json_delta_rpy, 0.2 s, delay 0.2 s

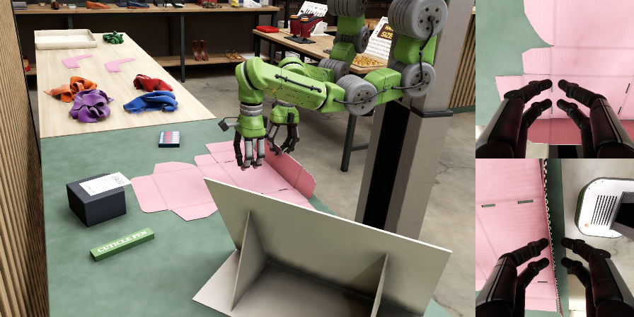R 376 38 66, 10 7 -99, -99 -10 -10, 18, tips 18 -17 146, 18 18 147, -18 18 147, -18 -18 147. L 528 203 108, 0 0 -100, 16 -99 0, 8, tips 18 12 147, 18 -12 147, -18 -12 147, -18 11 147. Base. Camera 828 1232 637, -23 -87 -43, -97 24 4

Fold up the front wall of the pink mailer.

{"right": {"grip": 0.00, "thumb": {"thumb_x": 0.0, "thumb_y": 6.9, "thumb_z": -2.5}, "index": {"index_x": 0.0, "index_y": -8.9, "index_z": -3.5}, "middle": {"middle_x": 0.0, "middle_y": -8.9, "middle_z": -3.6}, "ring": {"ring_x": 0.0, "ring_y": 8.9, "ring_z": -3.5}}}
